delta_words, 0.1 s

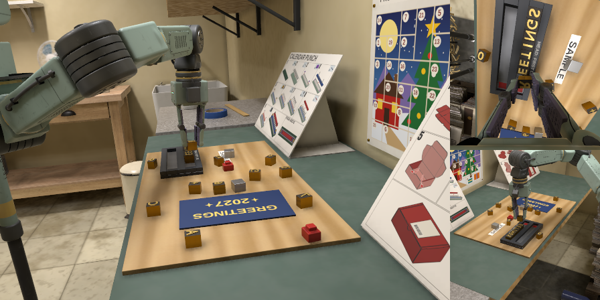R -103 233 918, -5 100 -2, 94 5 34, 25. Camera 1177, -2 28 96, 100 7 0

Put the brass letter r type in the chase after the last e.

R left 4 down 4 near 15 tipnear 1 cw 10 tipleft 3 close 4
